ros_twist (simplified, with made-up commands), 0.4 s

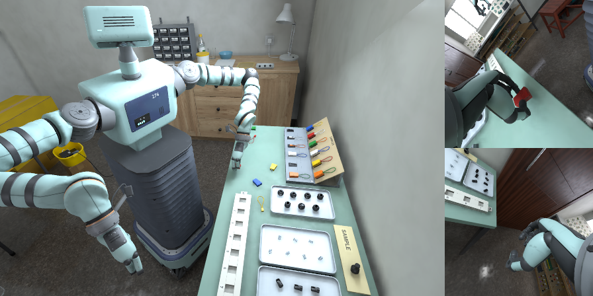R 505 -359 163, 0 0 -100, 98 -17 0, 16, tips 14 19 91, 14 60 92, 5 36 62. L 412 154 31, 0 0 -100, -39 92 0, 8, tips 15 -24 90, 16 -52 92, 5 -36 55. Base. Camera 846 -397 688, -53 58 -62, 77 64 -6

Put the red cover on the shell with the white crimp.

right_twist: {linear: {x: 0.000, y: -0.001, z: 0.000}, angular: {x: 0.00, y: 0.00, z: 0.00}}
right_gripper: {position: 0.017}
right_thumb: {thumb_x: 0.000, thumb_y: 0.000, thumb_z: 0.000}
right_index: {index_x: 0.000, index_y: 0.000, index_z: 0.000}
right_middle: {middle_x: 0.000, middle_y: 0.000, middle_z: 0.000}
left_twist: {linear: {x: 0.040, y: 0.156, z: 0.098}, angular: {x: -0.03, y: 0.05, z: 0.06}}
left_gripper: {position: 0.000}
left_thumb: {thumb_x: 0.000, thumb_y: 0.000, thumb_z: 0.000}
left_index: {index_x: 0.000, index_y: 0.000, index_z: 0.000}
left_middle: {middle_x: 0.000, middle_y: -0.003, middle_z: -0.001}
cmd_vel: {linear: {x: 0.000, y: 0.000}, angular: {z: 0.000}}
